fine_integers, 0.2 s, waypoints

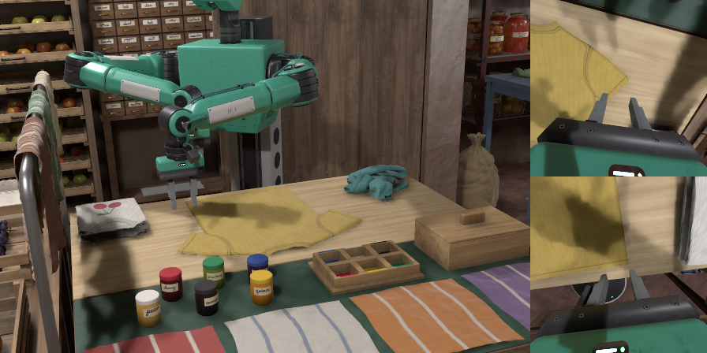R 472 48 899, -1 -1 -100, 66 -75 0, 40. L 761 181 908, 0 1 -100, 66 -75 -1, 40. Base. Camera 2028 930 1462, -87 -36 -32, -37 93 -4
47205,4816,89850,29335,11088,-156,4005,76114,18062,90831,-29328,-11009,-41,3986,0,0,0

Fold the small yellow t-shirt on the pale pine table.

47276,4734,86065,29348,11085,-104,4005,76014,18086,86505,-29335,-11014,-65,3986,12,-14,-3
